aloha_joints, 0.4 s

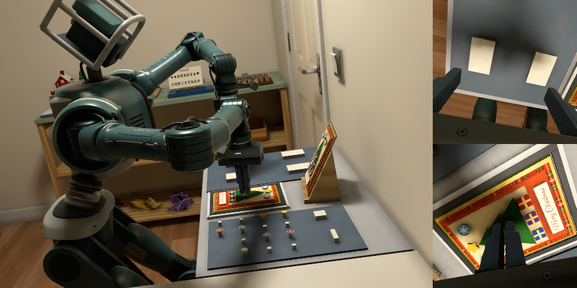R joints 91 41 -93 117 -90 87 0, 388 -130 39, -1 1 -100, -97 26 2, 4. L joints 116 37 -105 117 -71 82 -104, 375 116 122, -1 0 -100, 0 -100 0, 110. Torso joints 288. Base. Camera 388 -1293 535, -5 95 -30, 99 0 -15
[2.026, 0.645, -1.839, 2.041, -1.234, 1.427, -1.822, 1.00, 1.586, 0.721, -1.625, 2.039, -1.564, 1.516, 0.007, 0.04, 0.288, 0.000, 0.000, 0.000]

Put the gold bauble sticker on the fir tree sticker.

[2.028, 0.645, -1.838, 2.040, -1.232, 1.429, -1.823, 1.00, 1.627, 0.833, -1.639, 1.938, -1.532, 1.520, -0.432, 0.24, 0.287, 0.000, 0.000, 0.000]
